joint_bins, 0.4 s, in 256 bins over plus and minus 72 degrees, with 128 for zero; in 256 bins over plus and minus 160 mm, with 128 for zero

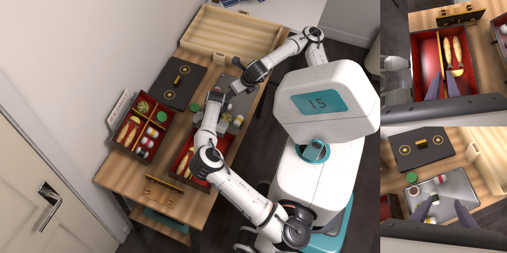R joints 94 65 -82 132 -103 100 95, 411 -293 90, 32 -18 -93, -50 -87 0, 69. L joints 108 -9 -111 74 -70 92 166, 427 -14 37, 0 35 -94, 100 -2 0, 18. Torso joints 271. Camera 168 577 1294, 25 -46 -85, -90 -43 -3

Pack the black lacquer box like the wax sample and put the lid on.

128 128 128 128 128 128 128 137 131 129 130 128 130 131 127 36 128
